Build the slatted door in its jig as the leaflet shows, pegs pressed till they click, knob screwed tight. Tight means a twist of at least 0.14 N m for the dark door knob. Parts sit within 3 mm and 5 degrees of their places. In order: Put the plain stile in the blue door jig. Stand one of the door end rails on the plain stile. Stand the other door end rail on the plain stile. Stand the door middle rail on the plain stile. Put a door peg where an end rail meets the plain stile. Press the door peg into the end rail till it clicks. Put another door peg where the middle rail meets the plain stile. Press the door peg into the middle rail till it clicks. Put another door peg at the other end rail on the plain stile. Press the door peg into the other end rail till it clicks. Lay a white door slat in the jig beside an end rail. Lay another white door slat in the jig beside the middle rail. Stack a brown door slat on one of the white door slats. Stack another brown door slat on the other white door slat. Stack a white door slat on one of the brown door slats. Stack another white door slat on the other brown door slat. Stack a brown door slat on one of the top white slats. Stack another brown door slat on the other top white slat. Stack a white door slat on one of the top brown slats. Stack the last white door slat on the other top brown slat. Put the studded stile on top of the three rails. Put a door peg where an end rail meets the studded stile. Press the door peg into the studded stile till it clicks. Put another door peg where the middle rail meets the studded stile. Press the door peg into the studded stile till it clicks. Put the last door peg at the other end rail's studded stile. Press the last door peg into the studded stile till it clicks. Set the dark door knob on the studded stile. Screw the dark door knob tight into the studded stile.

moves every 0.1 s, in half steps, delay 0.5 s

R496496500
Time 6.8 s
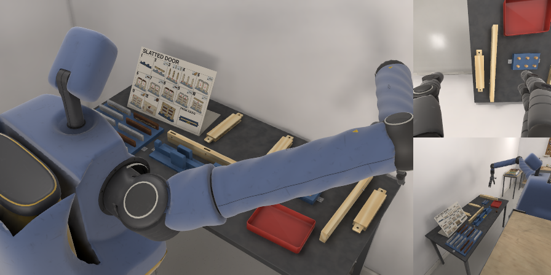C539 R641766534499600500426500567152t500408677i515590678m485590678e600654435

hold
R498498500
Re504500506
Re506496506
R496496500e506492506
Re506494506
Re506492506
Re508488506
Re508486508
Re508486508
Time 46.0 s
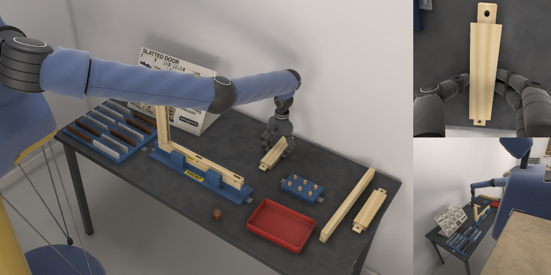C539 R577832629500600499418501558047t500466677i515535678m485535678e507708555

hold
hold
R496494498
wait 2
R496494500
hold
R496490500
R496470498
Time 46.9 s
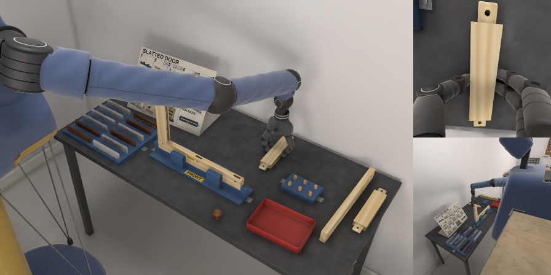C539 R577832629500600499418501558042t500469676i515534678m485534678e507708554

R496448496502502500500
R490434490506512496500
R484432480512524492500
R478444468518534490500
R474456462526542488500
R470466460530550490500
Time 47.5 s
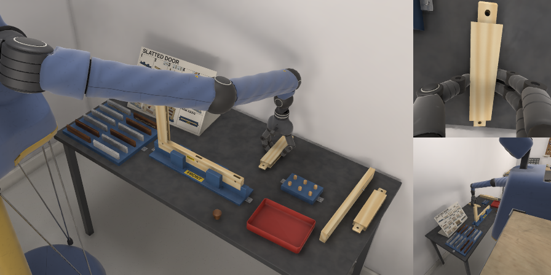C539 R577830629500600499418501558042t500469676i515534678m485534678e508707553

R466466454536556490500
R464466452542560492500e480490336
R460466446546562496500e474478338
R458464448550562500500e468470350
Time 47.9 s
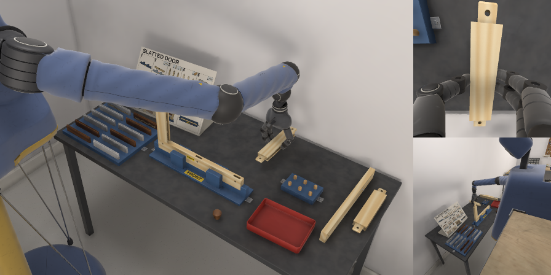C539 R574817624507599507431500572042t500469676i515534678m485534678e512704524

R458462448552560504500
R458460448554558506500
R458458448556556510500
R458456448558554514500
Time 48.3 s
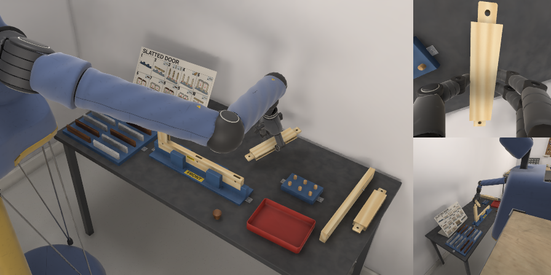C539 R568810616522594526464483592042t500469676i515534678m485534678e508701491

R458456448558552516500
R458458448560548520500
R458460450562546522500
R460458450562544524500
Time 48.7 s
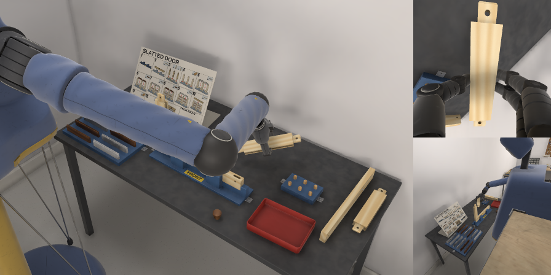C539 R560803606535582545506450587042t500469676i515534678m485534678e501691464

R458460450564540526500
R458460448566536528500
R456462448566534528500
R454462448566530530500
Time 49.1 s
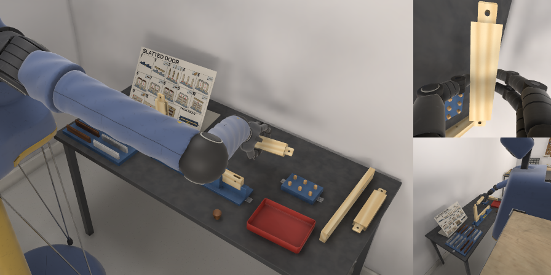C539 R552794596545566560541425552042t500469676i515534678m485534678e495677449

R454464450568526532500
R452464450570522532500
R452466450570520532500
R454468452568516532500
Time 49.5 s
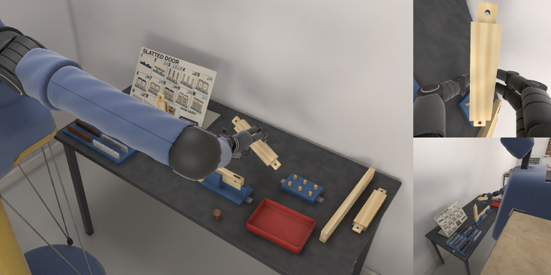C539 R545786587552550569563423509042t500469676i515534678m485534678e492669444

R458474456566512530500
R464486464558508526500
R474502476544504520500
R486514490530502512500
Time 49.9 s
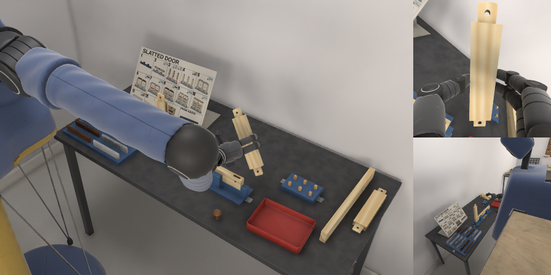C539 R535777576557526578577451459042t500469676i515534678m485534678e490669442

R496524500516500504500
R500524506508500500500
R502512504
hold
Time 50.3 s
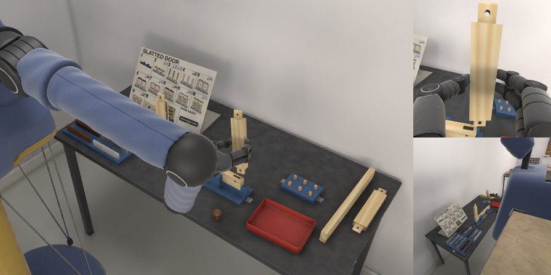C539 R527772568560506580580491441042t500469676i515534678m485534678e490677443

hold
R496496500
hold
hold
